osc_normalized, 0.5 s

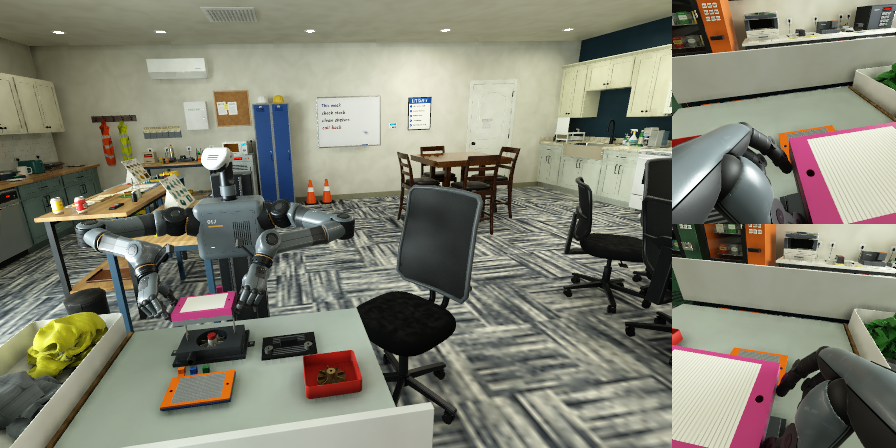R 568 -129 949, 2 52 -86, 99 -15 -6, 28, tips 16 16 123, 26 77 125, 6 44 75, -13 40 67. L 569 72 950, 3 -52 -86, -99 -13 5, 28, tips 16 -16 124, 26 -76 125, 6 -44 75, -13 -40 67. Base. Camera 1587 236 1491, -95 14 -28, 15 99 -4

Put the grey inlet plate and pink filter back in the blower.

[-0.056, 0.005, -0.052, 0.010, 0.000, 0.000, 0.46, -0.023, 0.018, -0.004, 0.000, -0.010, 0.000, 0.000, 0.000, -0.007, 0.000, -0.002, -0.008, -0.056, 0.000, -0.054, 0.000, 0.000, 0.000, 0.42, 0.000, 0.000, 0.000, 0.000, 0.000, 0.000, 0.000, 0.000, 0.000, 0.000, 0.000, 0.000, 0.000, 0.000, 0.000]
